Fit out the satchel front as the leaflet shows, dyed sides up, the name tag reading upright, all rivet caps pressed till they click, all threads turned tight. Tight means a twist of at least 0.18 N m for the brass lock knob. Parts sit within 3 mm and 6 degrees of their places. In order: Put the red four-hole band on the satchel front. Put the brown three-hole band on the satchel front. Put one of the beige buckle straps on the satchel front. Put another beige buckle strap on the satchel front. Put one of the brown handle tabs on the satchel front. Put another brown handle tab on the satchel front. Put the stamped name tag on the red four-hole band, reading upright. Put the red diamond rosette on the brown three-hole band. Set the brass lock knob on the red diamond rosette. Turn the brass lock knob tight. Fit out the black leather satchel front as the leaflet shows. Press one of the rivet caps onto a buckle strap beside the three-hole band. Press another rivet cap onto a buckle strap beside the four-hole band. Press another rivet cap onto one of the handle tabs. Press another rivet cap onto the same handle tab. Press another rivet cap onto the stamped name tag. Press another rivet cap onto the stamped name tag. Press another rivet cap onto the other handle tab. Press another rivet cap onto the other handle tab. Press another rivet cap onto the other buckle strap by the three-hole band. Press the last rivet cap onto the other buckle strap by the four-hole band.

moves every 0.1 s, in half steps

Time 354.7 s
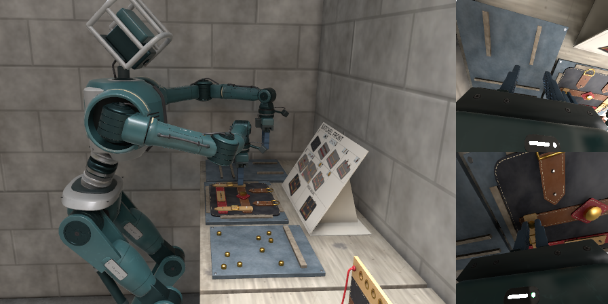C515 R512627602501600500507500400013e495572529 L538603647500600500506500400048e471547680

R499502498
R499498498
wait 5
R500498500500500500511
hold
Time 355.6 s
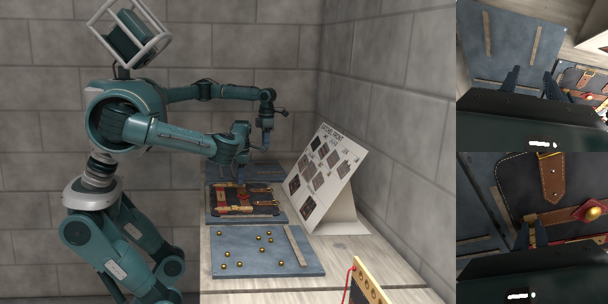C515 R512627602501600500507500400015e495572529 L538603648500600500506500400048e471547680

hold
hold
R500488500
R500470497
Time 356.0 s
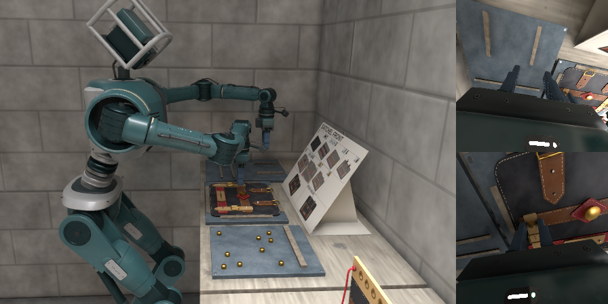C515 R512626602501600500507500400024e496572529 L538603647500600500506500400048e471547680

R496464473
R487472433
R483484399500500500504
R480494384
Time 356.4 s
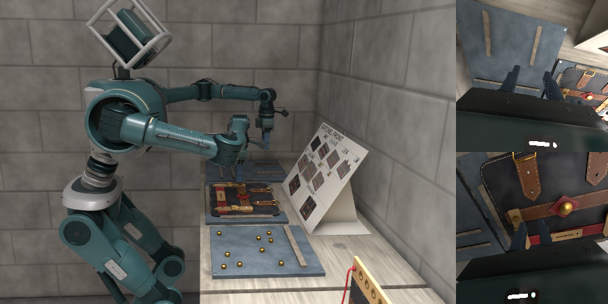C515 R510620589502600500507500400025e498570516 L538603647500600500506500400048e471547680

R478500381
R478502381
R478502378
R478502378
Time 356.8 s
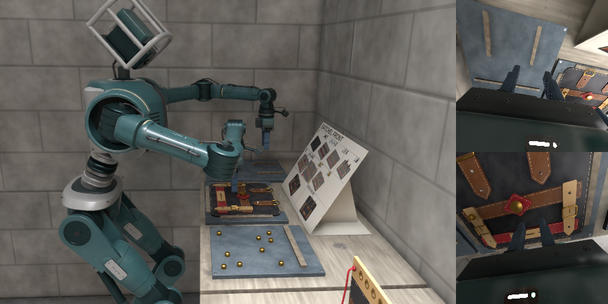C515 R505620564502600501507500400028e495571490 L538603648500600500506500400048e471547680

R478500378
R480502380
R478502378
R478500378
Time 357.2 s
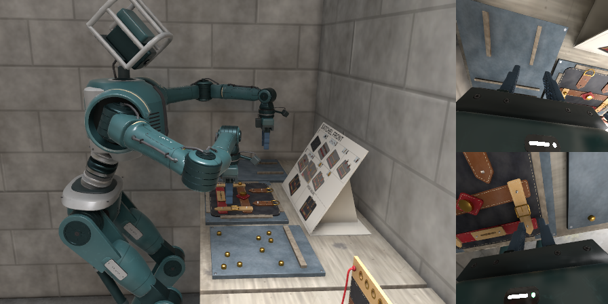C515 R501620538502600500507500400028e482569466 L538603647500600500506500400048e471547680

R478500378
R480502380
R480504392
R484510411
